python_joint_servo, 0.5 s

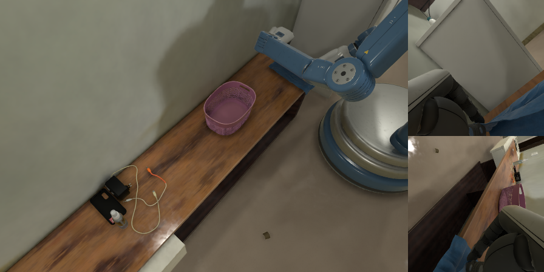R joints 21 -3 -93 93 -2 -59 -18, 299 362 71, 56 4 -83, -26 96 -13, 0, tips 19 54 177, 25 71 178, 9 64 89, -15 62 79, -31 59 72. L joints -15 45 -1 90 107 -57 -96, 513 410 79, 24 -30 -92, -35 86 -37, 0, tips 20 -56 177, 25 -74 179, 9 -64 89, -14 -61 80, -31 -60 72. Torso joints 257. Camera -334 1273 1038, 49 -24 -84, -45 -89 -1
right.servo_j([0.364, -0.048, -1.619, 1.629, -0.039, -1.023, -0.319])
right.gripper.move(0.000)
right.move_thumb(0.019, 0.054, 0.177)
right.move_index(0.025, 0.071, 0.178)
right.move_middle(0.009, 0.064, 0.089)
right.move_ring(-0.015, 0.062, 0.079)
right.move_little(-0.031, 0.059, 0.072)
left.servo_j([-0.259, 0.779, -0.025, 1.578, 1.867, -0.995, -1.680])
left.gripper.move(0.000)
left.move_thumb(0.020, -0.056, 0.177)
left.move_index(0.025, -0.074, 0.179)
left.move_middle(0.009, -0.064, 0.089)
left.move_ring(-0.014, -0.061, 0.080)
left.move_little(-0.031, -0.060, 0.072)
torso.move(0.257)

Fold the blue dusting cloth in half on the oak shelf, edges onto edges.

right.servo_j([0.339, -0.054, -1.601, 1.616, -0.047, -1.014, -0.349])
right.move_thumb(0.022, 0.067, 0.173)
right.move_index(0.026, 0.058, 0.173)
right.move_middle(0.009, 0.064, 0.088)
right.move_ring(-0.014, 0.061, 0.079)
right.move_little(-0.031, 0.059, 0.071)
left.servo_j([-0.254, 0.770, -0.022, 1.553, 1.885, -1.014, -1.704])
left.move_thumb(0.024, -0.082, 0.167)
left.move_index(0.028, -0.046, 0.167)
left.move_ring(-0.014, -0.061, 0.079)
